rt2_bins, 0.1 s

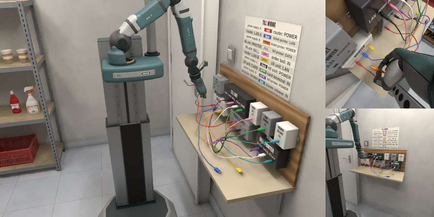R -22 459 1060, -63 24 -74, 78 14 -61, 0, tips 17 35 106, 19 55 108, 7 45 64. Base. Camera 1429 -49 1664, -90 16 -41, 19 98 -3

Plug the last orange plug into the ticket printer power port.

0 126 136 130 121 130 117 254 128 128 128 128 128 128 128 128 128 128 128 128
